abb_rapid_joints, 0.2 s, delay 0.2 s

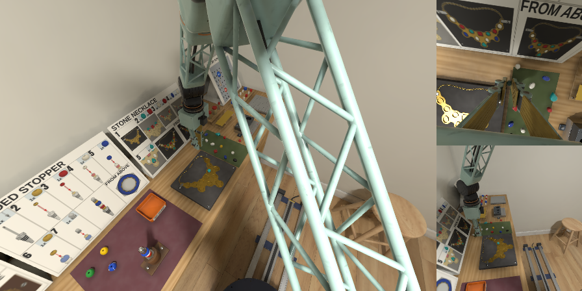R joints -54 47 98 1 35 -38, 506 661 47, -1 1 -100, 100 1 -1, 15. Torso joints 143. Camera 46 250 730, 56 34 -75, 52 -85 0
MoveAbsJ [-53.9,46.9,97.8,1.4,35.1,-37.5], vmax, fine, tool0;
g_MoveTo 14.6;
Set_torso [142.9];

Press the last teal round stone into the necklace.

MoveAbsJ [-55.1,41.6,106.3,1.5,31.9,-36.5], vmax, fine, tool0;
g_MoveTo 0.0;
